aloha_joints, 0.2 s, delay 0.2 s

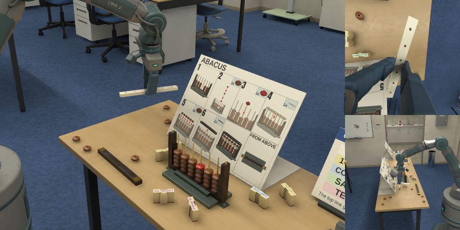R joints 3 28 90 13 61 2, 615 23 169, 4 19 -98, 18 96 20, 19. Torso joints 47. Base. Camera 54 -1127 709, 44 78 -45, 87 -49 1
[0.044, 0.482, 1.574, 0.225, 1.062, 0.032, 0.21, 0.047, 0.000, 0.000, 0.000]

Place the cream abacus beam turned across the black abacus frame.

[0.181, 0.466, 1.592, 0.219, 1.036, 0.186, 0.09, 0.046, 0.000, 0.000, 0.000]
